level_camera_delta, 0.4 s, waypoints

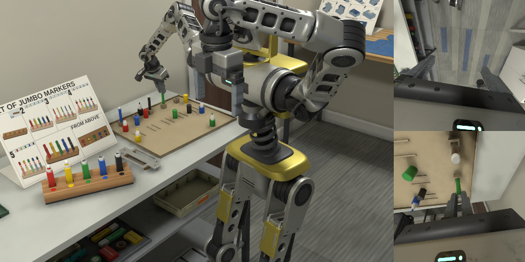R -193 838 1979, 21 94 27, -80 0 60, 11. L 28 419 917, 0 100 0, 61 0 -79, 110. Base. Camera 935, -2 47 88, 100 4 0

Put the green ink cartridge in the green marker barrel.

R500480499500500500489 L500500500 B500500500
